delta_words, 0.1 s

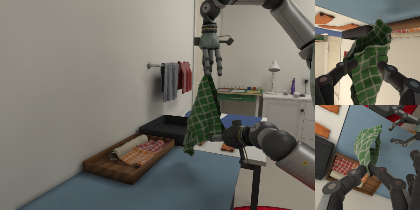R 201 35 891, 0 100 1, 7 1 -100, 0, tips 0 -10 146, 23 78 145, 0 7 148, -23 78 145. L 232 275 779, -24 34 91, -97 -1 -25, 32, tips 0 26 145, 23 -102 130, 0 -24 147, -23 -98 133. Camera 448, 0 19 98, 100 0 0

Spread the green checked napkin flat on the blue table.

R away 1t500515493i500500500m500478489r500500500 L left 1 up 2 away 3 ccw 1 open 1t500500501i500499500m500499500r500496496
